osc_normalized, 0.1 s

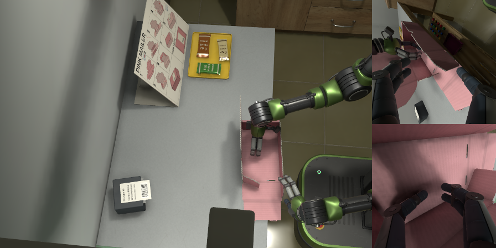R 503 -7 27, 0 47 -88, 2 88 47, 26, tips 0 -21 144, 12 23 147, -12 22 147. L 387 171 84, 39 -72 -58, -22 53 -82, 92, tips 0 55 146, 12 -54 147, -12 -54 147. Base. Camera 595 726 1831, 10 -41 -91, -99 -11 -6

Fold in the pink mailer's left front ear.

[0.000, 0.000, 0.000, 0.000, 0.000, 0.000, 0.03, 0.000, 0.000, 0.000, 0.000, 0.000, 0.000, 0.000, 0.000, 0.000, 0.058, -0.037, 0.000, 0.005, 0.013, 0.007, -0.46, 0.000, 0.000, 0.000, 0.000, 0.000, 0.000, 0.000, 0.000, 0.000, 0.000, 0.000, 0.000]
